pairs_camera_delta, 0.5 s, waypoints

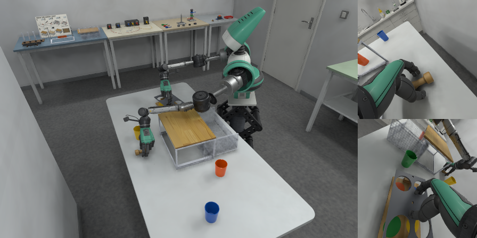R -72 -145 1650, 3 81 58, 21 56 -80, 52, tips 15 12 125, 23 74 125, 6 83 125, -10 42 56, -22 42 51. L -206 183 1304, -17 84 52, -38 -54 75, 50, tips 15 -14 124, 23 -79 126, 7 -79 126, -10 -40 66, -21 -39 59. Base. Camera 930, -2 -81 -59

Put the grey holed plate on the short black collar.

R: position x=+2 y=+7 z=+4 rotation rx=-0.4 ry=+0.9 rz=+0.4 grip=-15 thumb thumb_x=+2 thumb_y=+30 thumb_z=-6 index index_x=-1 index_y=-15 index_z=-3 middle middle_x=-1 middle_y=-14 middle_z=-3 ring ring_x=+0 ring_y=+0 ring_z=+0 little little_x=+1 little_y=+0 little_z=+0 | L: position x=+0 y=-1 z=+0 grip=-1 thumb thumb_x=+0 thumb_y=+0 thumb_z=+0 index index_x=+0 index_y=+0 index_z=+0 middle middle_x=+0 middle_y=+0 middle_z=+0 ring ring_x=+0 ring_y=+0 ring_z=+0 little little_x=+0 little_y=+0 little_z=+0 | base forward=+0 left=+0 turn_left=+0.0
